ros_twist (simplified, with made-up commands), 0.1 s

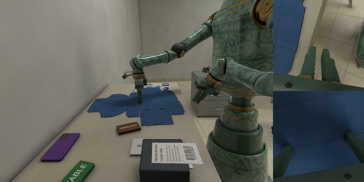R 574 -35 15, 0 0 -100, 1 -100 0, 100. L 286 102 35, 42 -34 -84, -90 -1 -45, 12. Base. Camera 549 873 349, 5 -95 -30, -100 -2 -7

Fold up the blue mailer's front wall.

right_twist: {linear: {x: -0.096, y: -0.006, z: 0.000}, angular: {x: -0.03, y: -0.01, z: 0.02}}
right_gripper: {position: 0.100}
left_twist: {linear: {x: -0.015, y: -0.009, z: -0.013}, angular: {x: 0.00, y: 0.00, z: 0.00}}
left_gripper: {position: 0.000}
cmd_vel: {linear: {x: 0.000, y: 0.000}, angular: {z: 0.00}}
